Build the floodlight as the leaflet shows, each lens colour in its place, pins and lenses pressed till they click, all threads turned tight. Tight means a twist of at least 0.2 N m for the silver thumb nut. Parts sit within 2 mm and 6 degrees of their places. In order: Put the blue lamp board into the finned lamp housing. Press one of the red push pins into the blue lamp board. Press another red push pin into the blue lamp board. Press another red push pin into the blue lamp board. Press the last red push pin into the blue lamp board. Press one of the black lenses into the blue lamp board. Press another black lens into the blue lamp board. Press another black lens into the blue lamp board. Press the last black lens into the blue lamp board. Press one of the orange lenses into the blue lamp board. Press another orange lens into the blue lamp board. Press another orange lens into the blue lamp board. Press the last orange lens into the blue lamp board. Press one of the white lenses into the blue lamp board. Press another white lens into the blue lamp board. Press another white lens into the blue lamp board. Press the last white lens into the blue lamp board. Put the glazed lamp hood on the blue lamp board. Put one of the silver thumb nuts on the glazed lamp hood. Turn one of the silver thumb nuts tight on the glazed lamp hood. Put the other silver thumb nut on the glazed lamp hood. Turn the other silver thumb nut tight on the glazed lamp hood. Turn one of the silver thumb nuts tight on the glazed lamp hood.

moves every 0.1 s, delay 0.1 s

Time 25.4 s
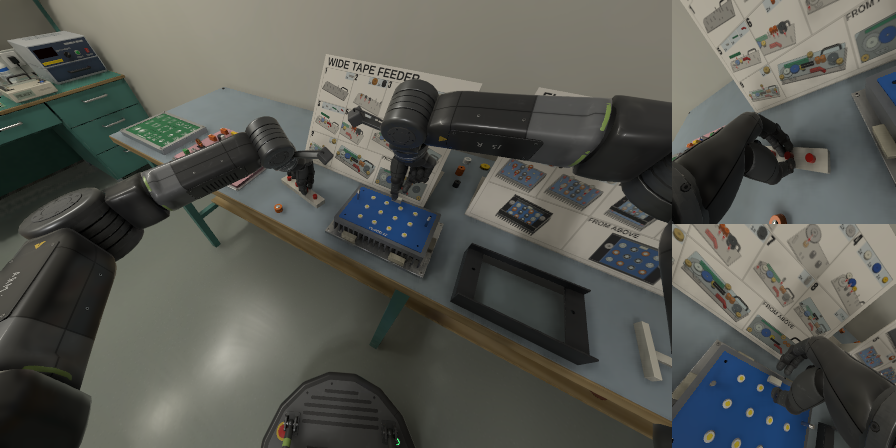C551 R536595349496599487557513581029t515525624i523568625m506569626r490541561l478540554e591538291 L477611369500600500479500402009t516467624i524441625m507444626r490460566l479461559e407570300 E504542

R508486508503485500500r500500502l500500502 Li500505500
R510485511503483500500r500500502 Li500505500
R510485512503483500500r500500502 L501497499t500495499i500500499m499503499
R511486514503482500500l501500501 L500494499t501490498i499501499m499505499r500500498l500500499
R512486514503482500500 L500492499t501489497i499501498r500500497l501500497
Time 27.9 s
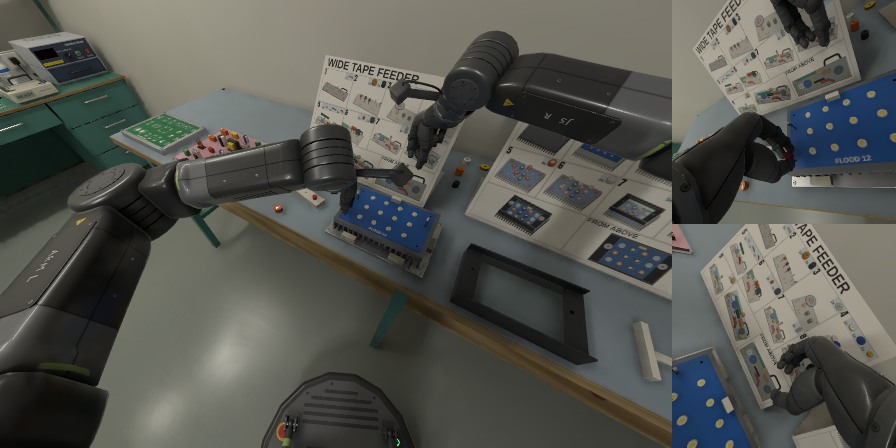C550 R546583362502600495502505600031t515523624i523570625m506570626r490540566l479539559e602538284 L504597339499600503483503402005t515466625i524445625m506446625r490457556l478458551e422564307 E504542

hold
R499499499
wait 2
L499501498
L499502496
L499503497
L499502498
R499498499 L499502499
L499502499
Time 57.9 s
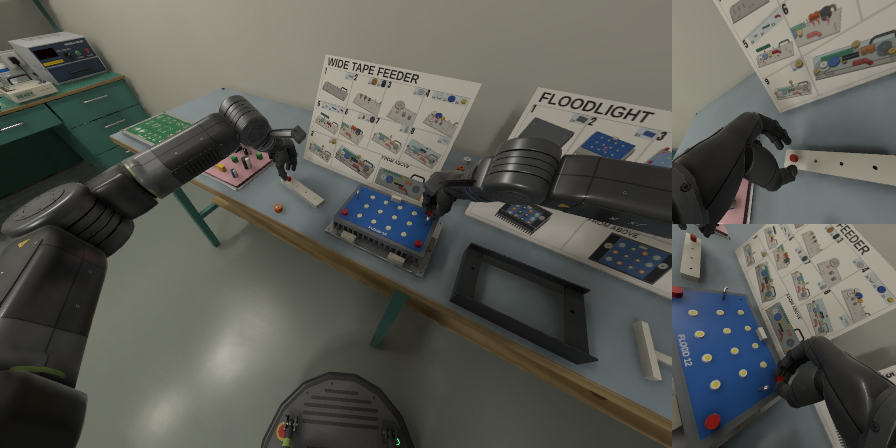C550 R554601336501600503490497599003t514536624i524555625m507553625r490543556l478541551e622547266 L464606382500600501479500402031t515476624i524430625m506430625r490460566l479461559e404567300 E504542

Rt502510497i499494498m499495498
R499498499t500501500i500499500m500499500
R499496499t500499500i500501500m500501500
R499494499t500498500i499502500m500502500
R499491501t500498500i499502500m500503500
R498488504t500498500i500503500m500503500
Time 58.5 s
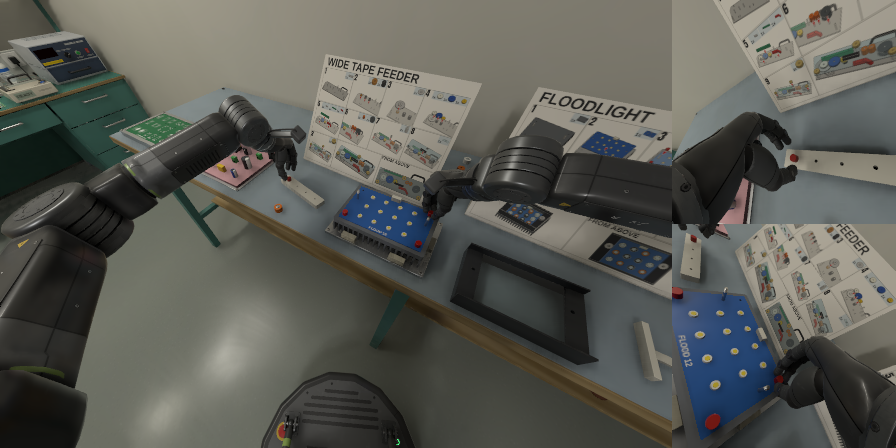C551 R554600336501600503490497599007t513534624i524557626m506555625r490543556l478541551e622547265 L464606381500600500479500402031t515476624i524430625m506430625r490460566l479461559e404567300 E504542

R498490508t501492500i500509500m500511500r500500503l500499501
R498495513t501491500i500511500m500512500r500499504l500498505
R498500512t501494500r500498507l500499504
R499503506t501498500l500499503
R500504501r499501503l500500502
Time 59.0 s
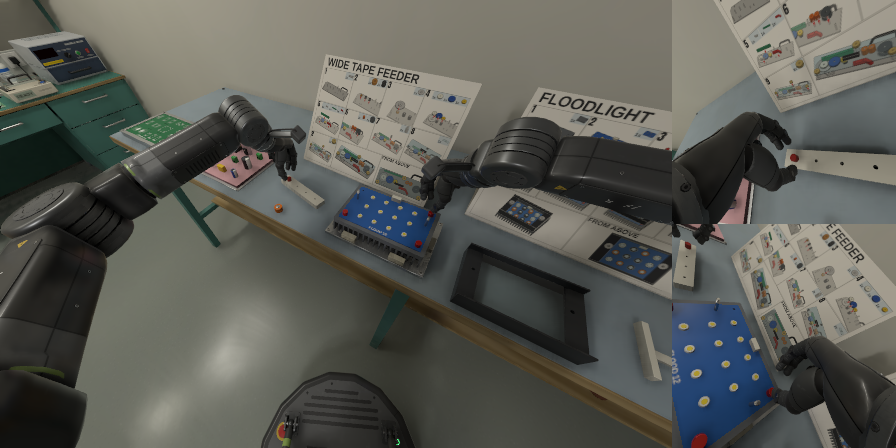C551 R553597341501600503490497599027t514525624i524567626m506567625r490541560l478540555e620546268 L464606381500600501479500402031t515476624i524430625m506430625r490460566l479461559e404567300 E504542

R500505500r500500502
R500506500r500500502l501500502
R500507500
R501508500r500500502l501500502
Rt501500501r500499501
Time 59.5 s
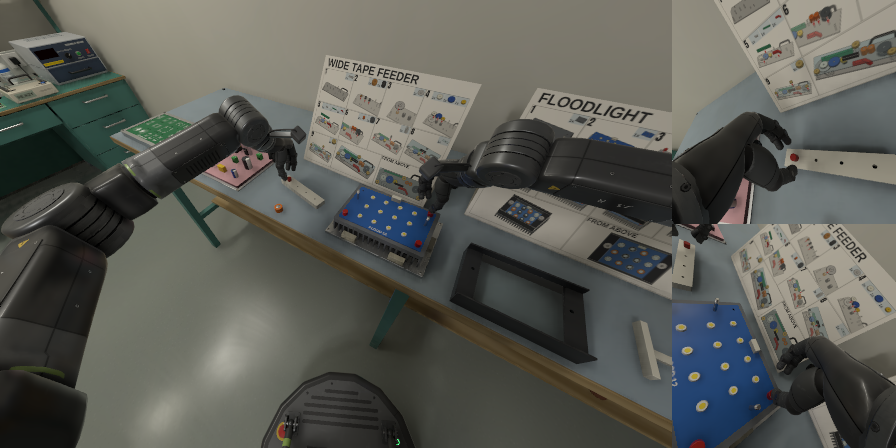C550 R553598342500600503490497599029t514524624i524569626m506568625r490541565l479540558e620546269 L464606382500600501479501402031t515476624i524430625m506430625r490460566l479461559e405567301 E504542

hold
Rt502502501
Rt502503500l500499501
Rt502502500i500501500m500502500 L500500500t500498500i500503500m500502500
R501503498 L500504500t500496500i500505500m500505500
R501498497m500501500 L500509499i500505500
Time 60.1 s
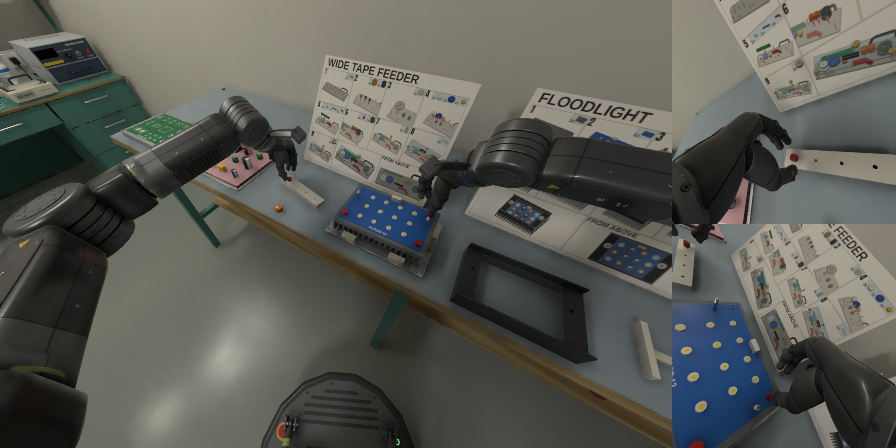C550 R553598342500600503490497599031t514523625i524569626m506569625r490540566l479539560e620546270 L464606382500600501479500402031t515476624i524431625m506431625r490460566l479461559e405568301 E504542

R500493497t502502500 L500509499t500496500i500506500m500505500
R499488497 L500506499t500497500i500506500m500505500
R495480495501501500500t499500500 L500503498t500497500i500506500m500505500
R489475492501503500500t499499500e495485503 L500503498t500497500i500506500m500505500
R475475484500504500500 Lt500496500i500506500m500505500
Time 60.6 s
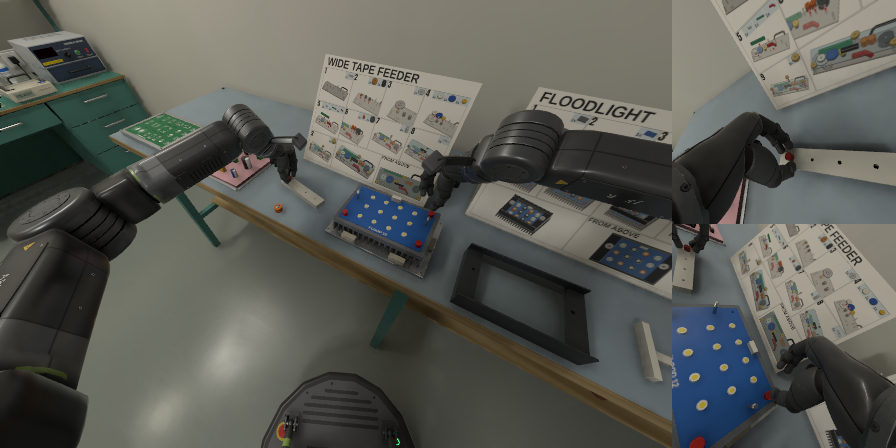C551 R553594341500600503490497599030t516525625i524570626m507570625r490540566l479539560e620545268 L464610381500600501479500402017t515471624i524440626m506439625r490460566l479461559e404569300 E504542

R463480476499504500500 Lt500496500i500506500m500505500
R454484471500504500500 Lt500496500i500506499m500505500
R453488470500504500500 Lt500496500m500505500
R454491470499504500500 Lt500497499i499502499m500501499
R457494471499504500500e466483523 Lt501493498i498503499m499502498r500500498l500500499
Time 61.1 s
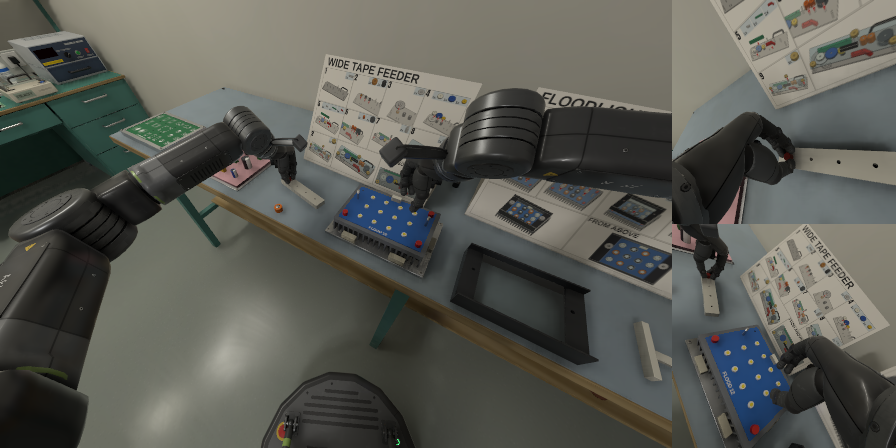C551 R534584329500600503497497600031t515524625i524570626m506570625r490540566l479539560e610536277 L464611381500600501479501402006t515467625i525447625m507445626r490460566l479461559e405570300 E504542

R465495476500503500500e468484518 L500498499t501488496i498504498m499504497r500500497l500500497
R473496482500502500500 L500496499t501489496
R486498490 L500494499t501493498i499504499r500500497l501500497
L500493499r500500497l501499498
L501492499i499505499l501499498
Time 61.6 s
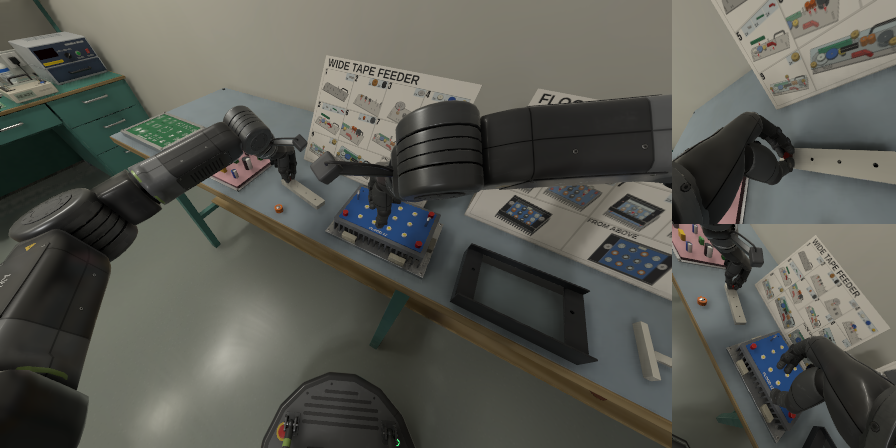C550 R518583319501600503502497600031t515524625i524570626m506570625r490540566l479539560e597530285 L464610382500600501479500402004t515465624i524447625m506444625r490460563l479461556e405569300 E504542

R501499499 L501489499t500493498r500500497l500500498
L500480499500498500500
L497470497500497500500r500499497l500500498
L490460491500495500500
L480457485500493500500
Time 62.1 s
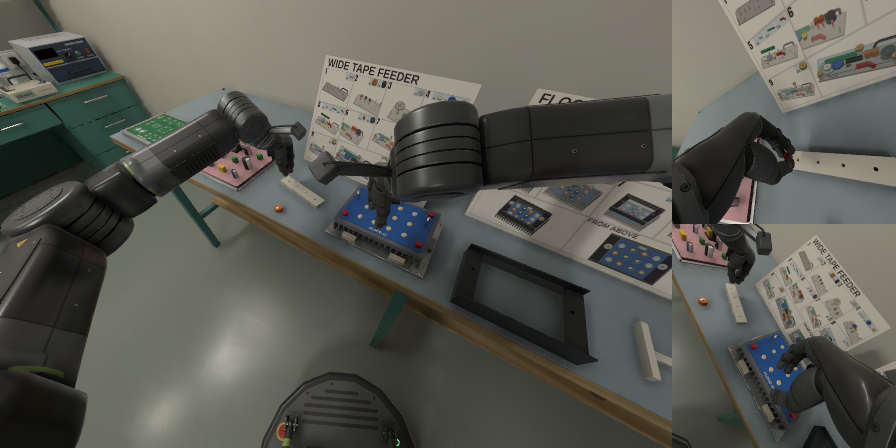C550 R518583319501600502502498600031t515524625i524570626m507570625r490540566l479539560e597530285 L463602381500600500481500402004t515465624i524448626m506445625r491460559l479460553e405566300 E504542

L472459478500492500500r499499499l500499499
L467466475499493500500t501492498e474484484
L470476478499495500500t501491497i499505498m500505498r499499499
L477484483500497500500t501490497m500506498r500499499l500499499
L488492490500498500500
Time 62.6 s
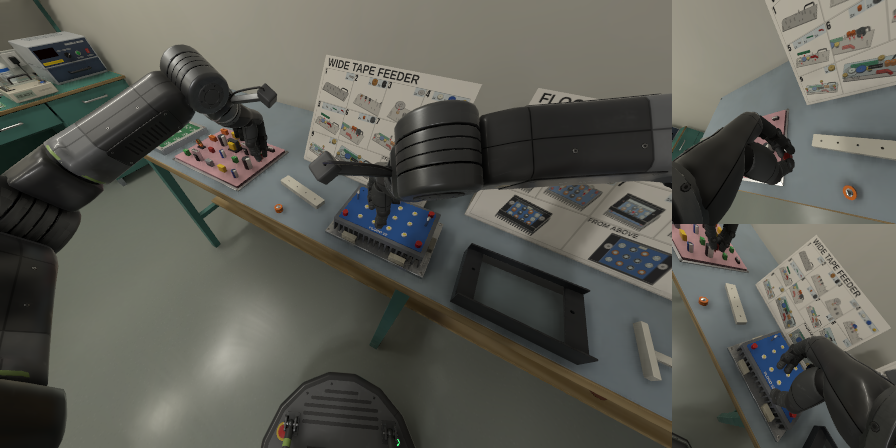C550 R518583319501600502502498600031t515524625i524570626m506570625r490540566l479539560e597530285 L450584372500600500492500400004t515465624i524448626m506445625r490458557l479459552e394558294 E504542

Lt501493498i499503499m500504498r500499499
hold
hold
hold
hold
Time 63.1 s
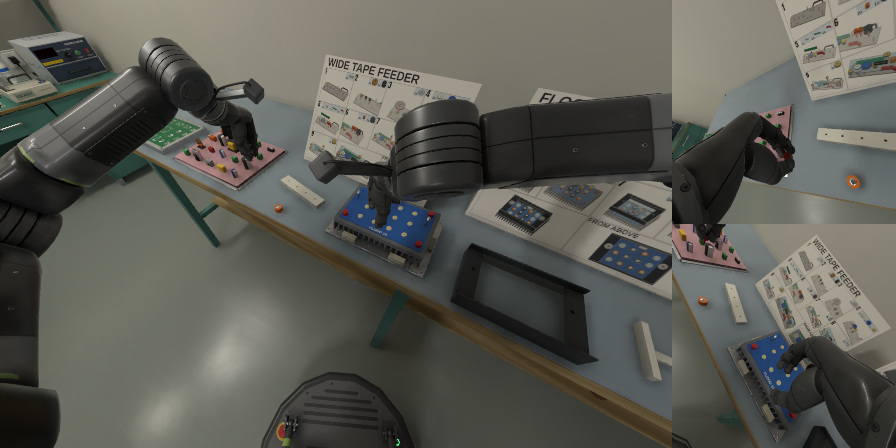C550 R518583319501600502502498600031t515524625i524570626m506570625r490540566l479539560e597530285 L447583369500600500494500400004t515465624i524448626m506445625r490457556l478458551e391558292 E504542

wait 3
Rt500499500i500502500
Rt500491501i499511502m499492496
Rt499479501i496523501m498481479
Rt500472500i496530499m499475460
Rt500474498i494524497m501484458
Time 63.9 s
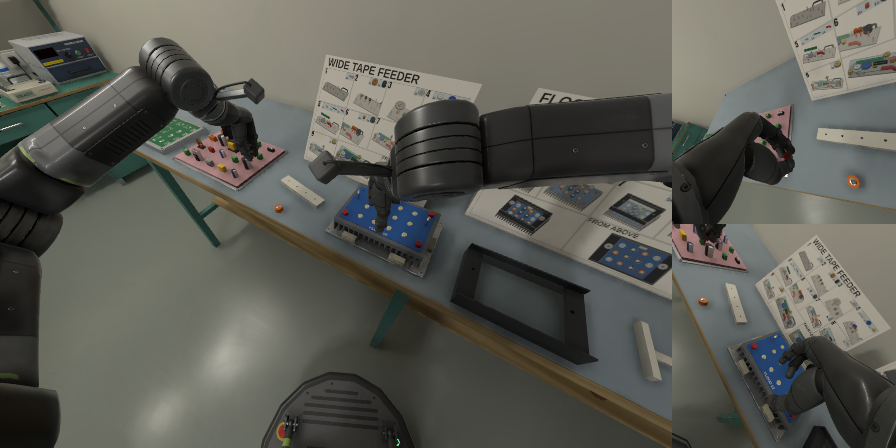C550 R518583319501600502502498600046t515510626i521587627m504555611r490540566l479539560e597529285 L447583369500600500494500400004t515465624i524448626m506445625r490457556l478458551e391558292 E504542

Rt501483497i495513497m501495475
Rt500492498m501498491
Rm500499495
hold
Rt500499500 B501497500
